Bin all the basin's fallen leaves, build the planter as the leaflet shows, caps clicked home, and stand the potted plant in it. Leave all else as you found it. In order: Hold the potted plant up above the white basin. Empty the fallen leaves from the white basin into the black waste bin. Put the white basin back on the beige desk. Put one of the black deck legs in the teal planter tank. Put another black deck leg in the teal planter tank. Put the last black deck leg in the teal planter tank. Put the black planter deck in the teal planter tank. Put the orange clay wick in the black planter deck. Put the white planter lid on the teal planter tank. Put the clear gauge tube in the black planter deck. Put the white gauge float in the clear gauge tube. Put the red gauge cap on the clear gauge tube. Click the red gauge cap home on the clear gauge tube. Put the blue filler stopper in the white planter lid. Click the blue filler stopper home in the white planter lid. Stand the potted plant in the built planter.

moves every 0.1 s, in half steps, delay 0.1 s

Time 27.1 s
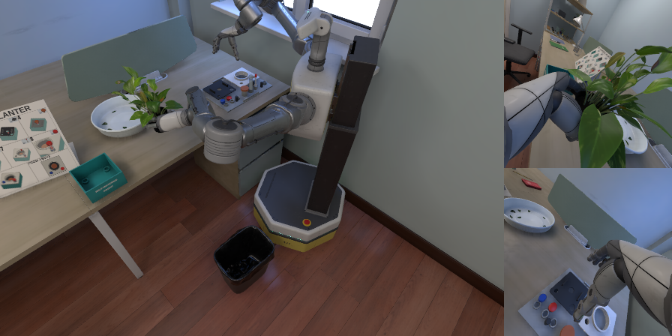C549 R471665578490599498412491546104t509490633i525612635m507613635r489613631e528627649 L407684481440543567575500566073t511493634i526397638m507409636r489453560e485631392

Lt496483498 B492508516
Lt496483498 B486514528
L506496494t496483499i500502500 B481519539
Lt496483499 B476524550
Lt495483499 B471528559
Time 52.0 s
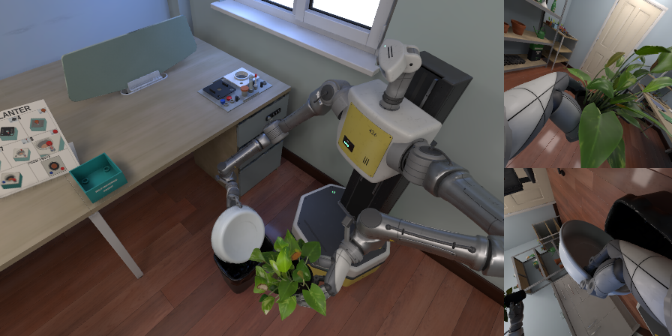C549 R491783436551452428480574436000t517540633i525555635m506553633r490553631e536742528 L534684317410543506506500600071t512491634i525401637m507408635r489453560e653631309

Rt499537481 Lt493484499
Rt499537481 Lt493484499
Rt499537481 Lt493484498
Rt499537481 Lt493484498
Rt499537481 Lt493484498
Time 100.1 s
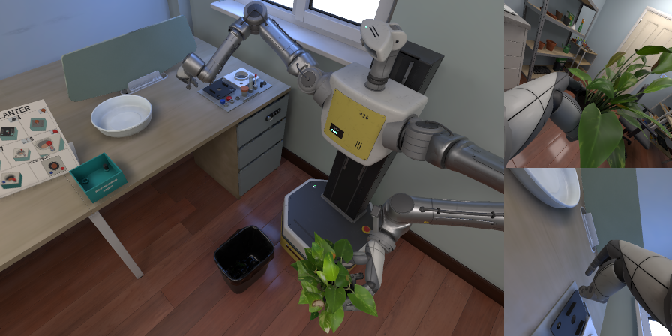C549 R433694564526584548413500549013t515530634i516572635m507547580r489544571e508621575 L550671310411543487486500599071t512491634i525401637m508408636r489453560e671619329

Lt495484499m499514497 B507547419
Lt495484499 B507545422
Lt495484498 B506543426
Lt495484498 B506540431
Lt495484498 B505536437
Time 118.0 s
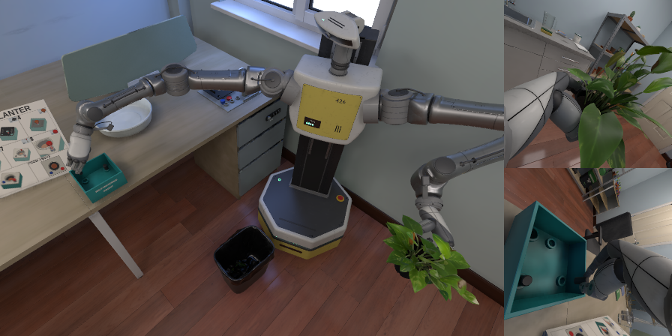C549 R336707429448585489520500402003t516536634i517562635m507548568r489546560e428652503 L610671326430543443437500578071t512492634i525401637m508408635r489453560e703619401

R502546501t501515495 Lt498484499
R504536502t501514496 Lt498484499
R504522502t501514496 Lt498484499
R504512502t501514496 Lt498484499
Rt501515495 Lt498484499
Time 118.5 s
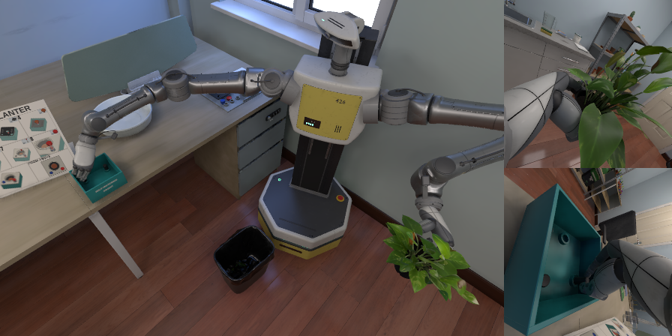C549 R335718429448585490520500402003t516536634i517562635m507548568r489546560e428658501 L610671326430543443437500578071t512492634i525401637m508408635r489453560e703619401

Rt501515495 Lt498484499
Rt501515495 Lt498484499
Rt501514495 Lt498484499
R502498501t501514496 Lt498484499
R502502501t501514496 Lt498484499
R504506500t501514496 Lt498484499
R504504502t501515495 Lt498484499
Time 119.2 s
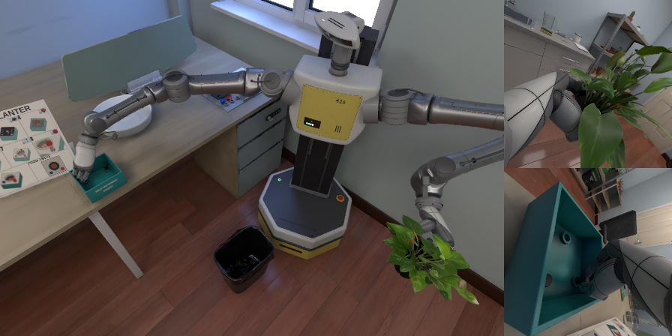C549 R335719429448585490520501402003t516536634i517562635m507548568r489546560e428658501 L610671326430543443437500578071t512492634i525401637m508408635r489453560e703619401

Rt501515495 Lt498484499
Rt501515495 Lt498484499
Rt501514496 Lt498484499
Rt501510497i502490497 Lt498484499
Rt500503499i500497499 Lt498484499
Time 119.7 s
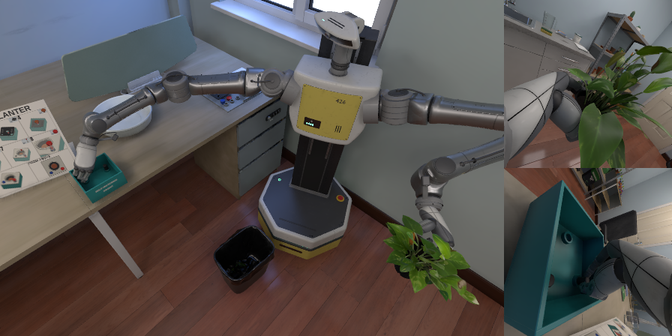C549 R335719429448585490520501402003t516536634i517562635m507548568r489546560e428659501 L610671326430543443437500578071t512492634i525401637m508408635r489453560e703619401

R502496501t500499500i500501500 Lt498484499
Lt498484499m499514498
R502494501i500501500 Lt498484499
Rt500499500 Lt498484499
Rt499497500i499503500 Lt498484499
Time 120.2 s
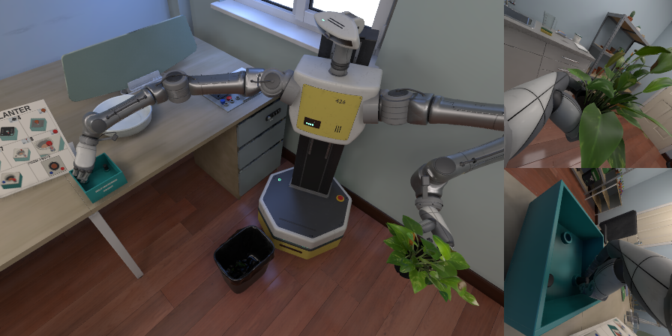C549 R335719429448585490520501402006t516534634i517565636m507548568r489546560e428659501 L610671326430543443437500578071t512492634i525401637m507408635r489453560e703619401

Rt499496500i499504500 Lt498484499
Rm500500501r500499501 Lt498484499
Rt500499500i500503500m500499505r500498505 Lt498484499
Rt500501500r500499506 Lt498484499
R504494502t500501500i500502500m499499508r500499506 Lt498484499
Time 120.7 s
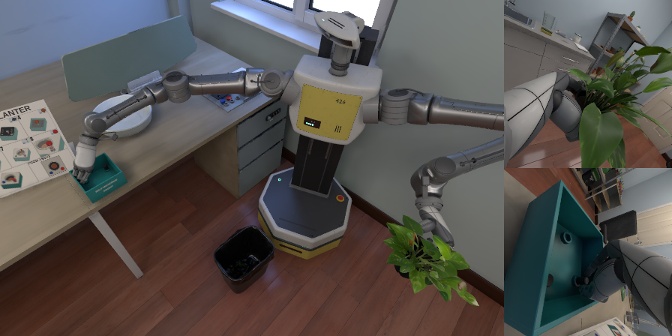C549 R335719429448585490520501402012t515531634i516569636m508548571r489545563e428659501 L610671326430543443437500578071t512492634i525401637m507408635r489453560e703619401

R504478502t500499500i500502500m499500505r500499506 Lt498484499
R508460502m499501504r500499505 Lt498484499
R515438506501500498500m500500502 Lt498484499
R526426516501500494500m500500502 Lt498484499
R537434537504498484500m500500502 Lt498484499
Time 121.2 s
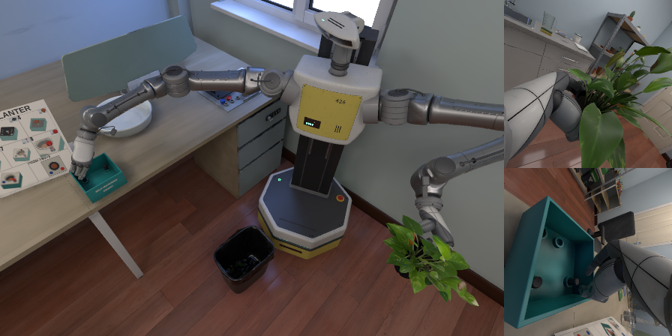C549 R337710430448585490520501402013t515530634i517572636m507547577r489544571e428654504 L610671326430543443437500578071t512492634i525401637m507408635r489453560e703619401

R549454557506496471500m500500502e506458535 Lt497484499
R553470566507496465500m500500502e506462528 Lt497484499
R553476571508496463500 Lt497484499
R553480571510496464500 Lt497484499
R553480571510494464500 Lt497484499
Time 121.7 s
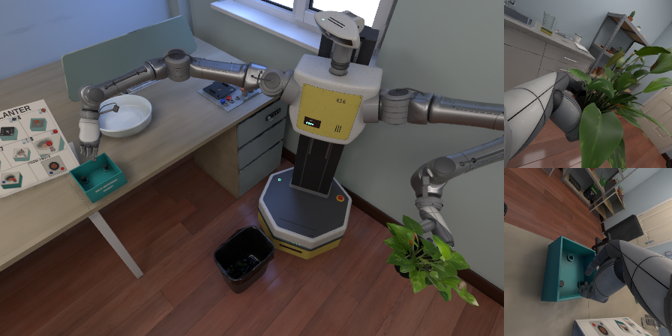C549 R350701445472596494523501403013t515530634i517572636m507547580r489544571e430643515 L610671326430543443437500578071t512492634i525401637m507408635r489453560e703619401

R553480571508494463500 Lt497484499
R553480571508496463500 Lt497484499
R553482571508496463500 Lt497484499
R551482567510496464500 Lt497484499
R545484560508496468500 Lt497484499
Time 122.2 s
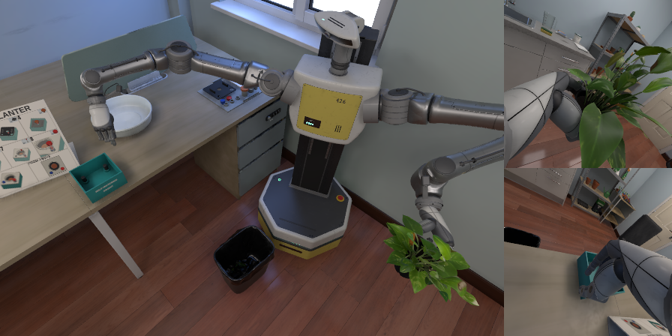C549 R365696464502600501527500404013t515530634i517572636m507547580r489544571e432638521 L610671326430543443437500578071t512492634i525401637m507408635r489453560e703619401

R539488550508496472500 Lt497484499
R529490535506498480500 Lt497484499
R518492521502498488500 Lt497484499
R510496512 Lt497484499
Lt496484499
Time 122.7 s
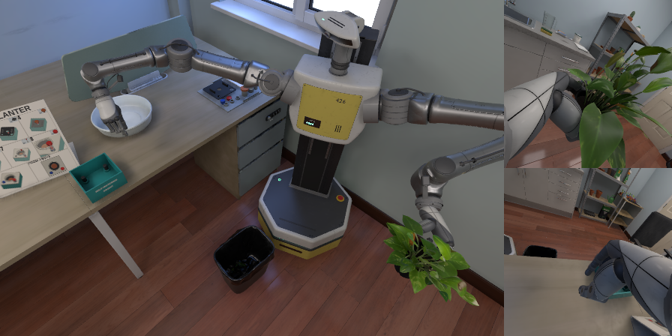C549 R372694473519598506530499405013t515530634i517572636m507547580r489544571e432637522 L610671326430543443437500578071t512492634i525401637m507408635r489453560e703619401

R504498502 Lt496484499
Lt496484499
Lt496484499
Lt496484499 B500503495
Lt496484499 B501508486
Lt496484499 B502513476
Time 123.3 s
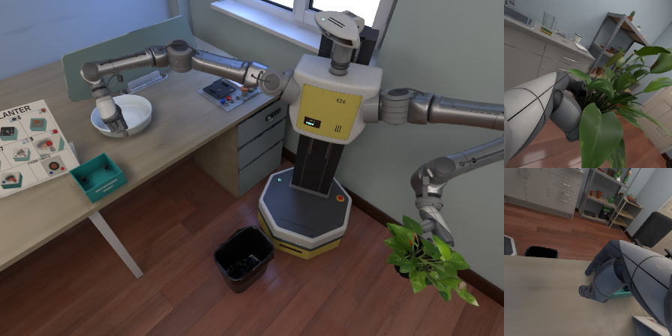C549 R373694474520598506529500404013t515530634i517572636m507547580r489544571e432637523 L609671326430543443437500578071t512492634i525401637m507408635r489453560e703619400

Lt496484499 B502518467
Lt496484499 B503523459
Lt496484499 B504527450
Lt496484499 B505531443
Lt496484499 B505534436
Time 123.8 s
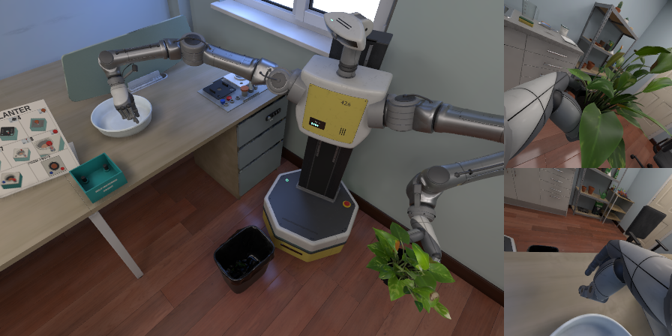C549 R380694497520598503517500401013t515530634i517572636m507547580r489544571e445637538 L595671319423543453448500585071t512492634i525401637m507408635r489453560e698619381

Lt496484499 B506538430
Lt496484499m501514497 B507541425
Lt495484499 B507543421
Lt495484499 B508544418
Lt495484499 B508545417
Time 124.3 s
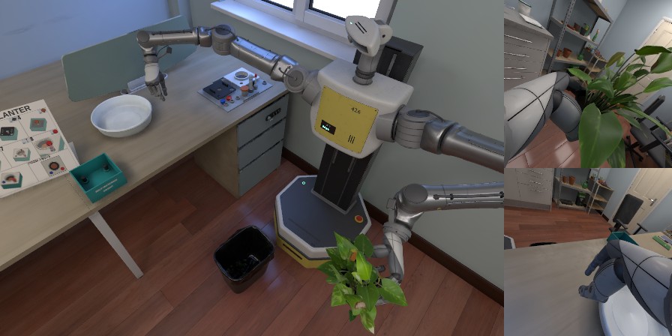C549 R403694539521598498491499400013t515530634i517572636m507547580r489544571e477637561 L565671312414543474472500596071t512492634i525401637m508408635r489453560e680619345

Lt495484499 B508546416
Lt496484499 B508545416
Lt496484499 B508544417
Lt496484499 B507543421
Lt496484499 B507541425
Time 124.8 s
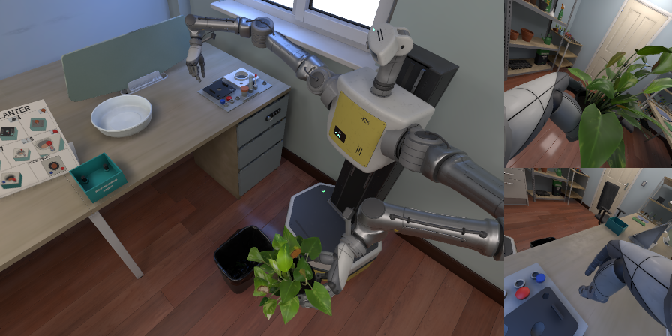C549 R443694579519598491461499408013t515530634i517572636m507547580r489544571e520637578 L529671314410543502502500600071t512492634i525401637m508408635r489453560e648619310

Lt496484499 B507539429
Lt496484499 B506535435
Lt496484499 B505531442
Lt496484499 B504528448
Lt496484499 B503524456
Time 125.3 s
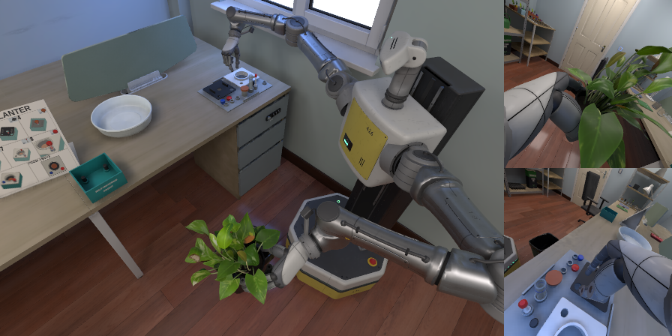C549 R483694601516598487439499420013t515530634i517572636m507547580r489544571e557637581 L500671323413543524527500596071t512492634i525401637m508408635r489453560e615619290

Lt496484499 B502519465
Lt496484499 B502514475
Lt496484499 B501508484
Lt496484499
Lt496484499
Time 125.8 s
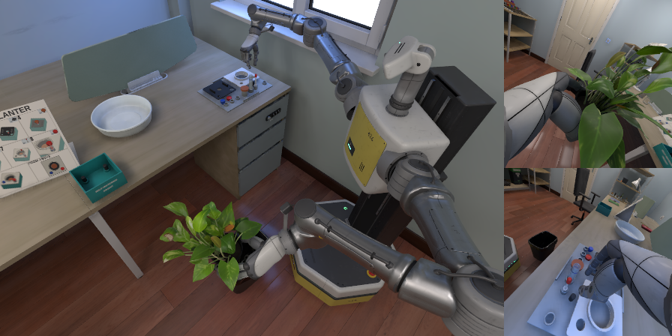C549 R504694608514598485430499428013t515530634i517572636m507547580r489544571e575637580 L488671330417543534538500593071t512492634i525401637m508408635r489453560e598619283

Lt496484499
Lt496484499m499513498
Lt496484499
Lt496484499
Lt496484499
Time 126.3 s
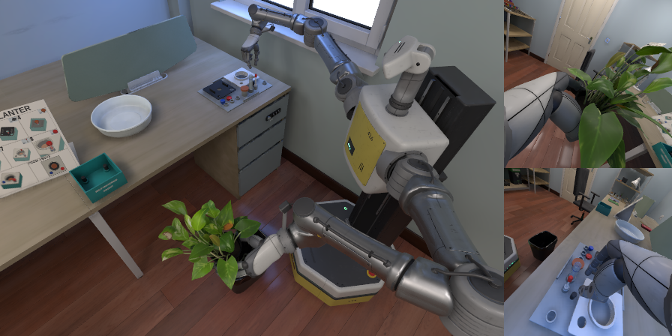C549 R504694609515598485430500428013t515530634i517572636m507547580r489544571e575637580 L488671330417543534538500592071t512492634i525401637m507408635r489453560e598619283

Lt496484499
Lt496484499
Lt496484499
Lt496484499
R503506498 Lt496484499
R502524496 Lt496484499m500514497
R504534495 Lt496484499
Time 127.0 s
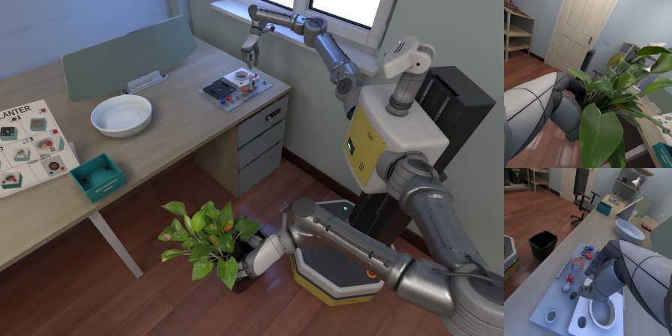C549 R504695609515598485430500428013t515530634i517572636m507547580r489544571e575637580 L488671330417543534538500592071t512492634i525401637m507408635r489453560e598619283

R502532496 Lt496484499
R502520496 Lt496484499
R502508496 Lt496484499
Lt496484499
Lt496484499
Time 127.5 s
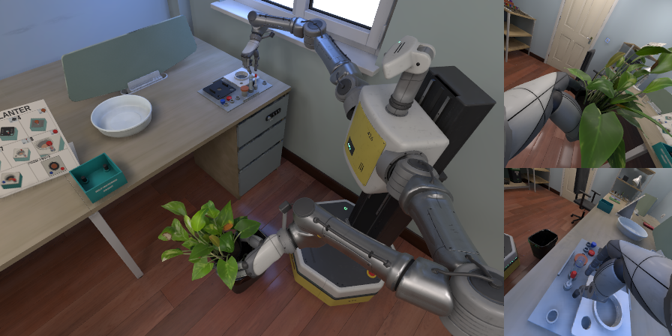C549 R504702608515598485430500428013t515530634i517572636m507547580r489544571e576640580 L488671330417543534538500592071t512492634i525401637m507408635r489453560e598619283

Lt496484499
Lt496484499
Lt496484499
Lt496484499
Lt496484499
Lt496484499
Lt496484499
R502504499 Lt496484499
R502520503 Lt496484499
R502536503 Lt496484499
R502548503 Lt496484499
R502550503 Lt496484499
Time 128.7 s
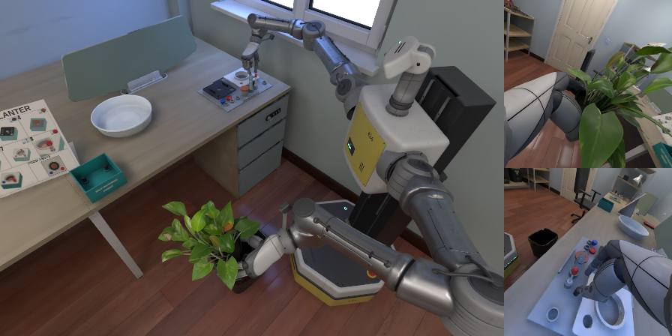C549 R504706609515598485430499428013t515530634i517572636m507547580r489544571e575642580 L488671330417543534538500592071t512492634i525401637m507408635r489453560e598619283

R503548501 Lt496484499
R503538498502500499500 Lt496484499
R503528498 Lt496484499
R502518499 Lt496484499
Lt496484499
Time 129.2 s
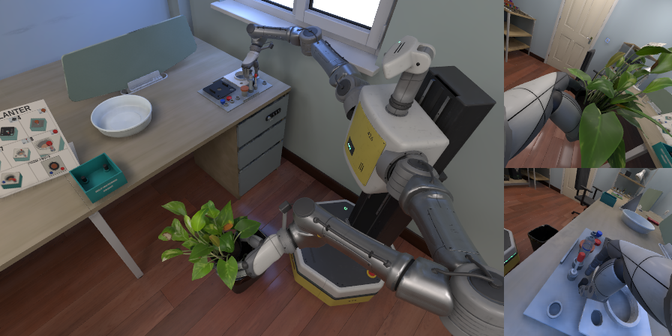C549 R505718609515598485430500428013t515530634i517572636m507547580r489544571e573648580 L488671330417543534538500592071t512492634i525401637m507408635r489453560e598619283

Lt496484499
R503496498 Lt495484499
Lt495484499
Rt501503500i500495499 Lt495484499
Rt501505500i500494499 Lt495484499
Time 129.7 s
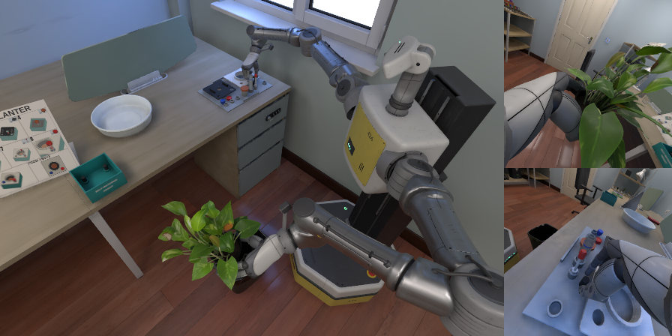C549 R505719609515598486430500428013t515530634i517572636m507547580r489544571e572649580 L488671330417543534538500592071t512492634i525401637m507408635r489453560e598619283

Ri500494500 Lt495484499
Rt500504500i500496500 Lt495484499
Rt500503500i500496500 Lt495484499
Rt501504500i501495500 Lt495484499
Rt500502499i500497499 Lt495484499
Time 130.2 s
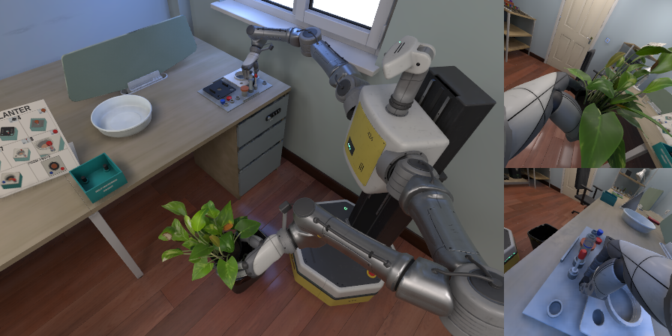C549 R505719609515598486430500428005t516535634i517565636m507547580r489544571e572649580 L488671330417543534538500592071t512492634i525401637m507408635r489453560e598619283

Rt500507497i501492497m500500498r500500498 Lt495484499
Rt501513496i502487495m500500496r500500497 Lt495484499m500513498
Rt501514496r500500497 Lt495484499
Rt501514496m500500497r500500497 Lt495484499
Rt501513496i502488496m500500497r500500497 Lt495484499
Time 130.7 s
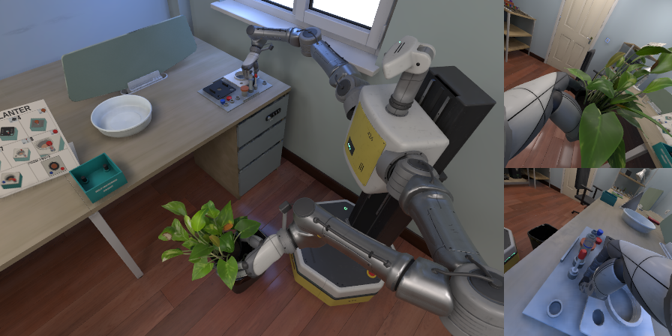C549 R505719609515598486430500428003t516536634i517563635m507547577r489544568e572649580 L488671330417543534538500592071t512492634i525401637m507408635r489453560e598619283

Rt501513496m500500497r500500497 Lt495484498
Rt501513496m500500497r500501497 Lt495484498
Rt501513496m500500497r500501497 Lt495484499
R502486499t501513496m500500497r500501497 Lt495484499
R502468499t501513496m500500497r500501497 Lt495484499
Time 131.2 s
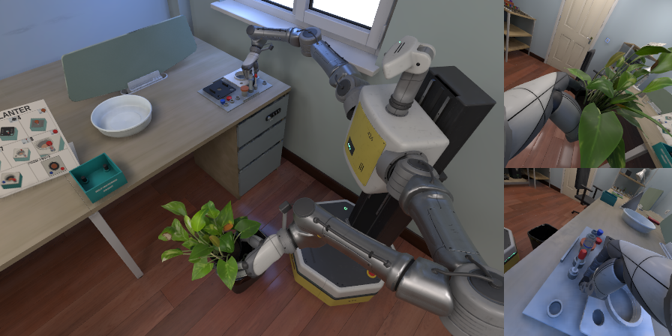C549 R505719609515598486430500428003t516537634i517563635m507548573r489545564e572649580 L488671330417543534538500592071t512492634i525401637m507408635r489453560e598619283

R503442498t501513496m500500497 Lt495484499
R503418498t501513496m500500497r500501498 Lt495484499
R503406498t501513496m500501498r500501499 Lt495484499
R502408499t501513496 Lt495484499
R502424499t501513496m500501499 Lt495484499
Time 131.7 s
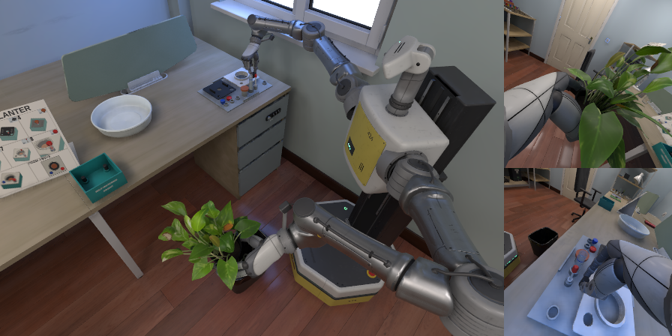C549 R504703609515598486430500428003t516537634i517563635m507548568r489546560e575641580 L488671330417543534538500592071t512492634i525401637m507408635r489453560e598619283

R502446499t501513496 Lt495484499
R503470498t501513496 Lt495484498
R503486498t501513496 Lt495484498
Rt501513496 Lt495484498
Rt501513496 Lt495484499
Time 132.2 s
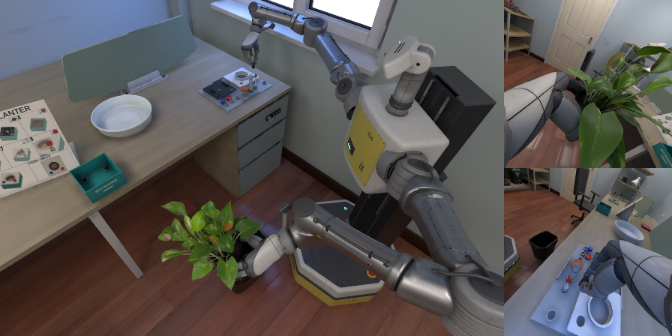C549 R505691609515598486430500428003t516537634i517563635m507549568r489547560e575637580 L488671330417543534538500592071t512491634i525401637m507408635r489453560e598619283

Rt501513496 Lt495484499
Rt501513496 Lt495484499
Rt501513496 Lt495484499
Rt501513496 Lt495484499 B500497505
Rt501513496 Lt494484499 B499493513
Rt501513496 Lt494484499 B499488522
Rt501513496 Lt494484499 B499483531
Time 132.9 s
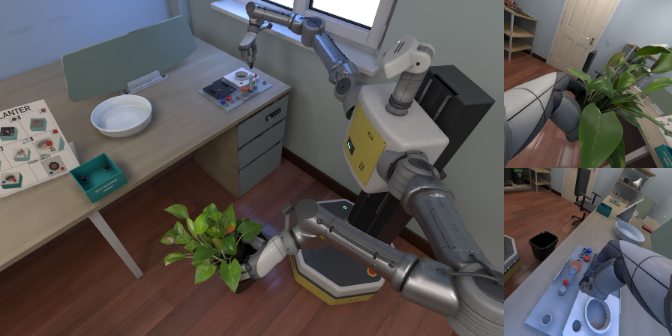C549 R500691608515598486432500427003t516537634i517563635m507549568r489547560e573637580 L490671328416543532536500593071t512492634i525401637m507408635r489453560e600619284

Rt501513496 Lt494484498 B499477540
Rt501513496 Lt494484498 B499472549
Rt501513496 Lt494484498 B499468556
Rt501513496 Lt494484499 B499465563
Rt501513496 Lt494484499 B499462569
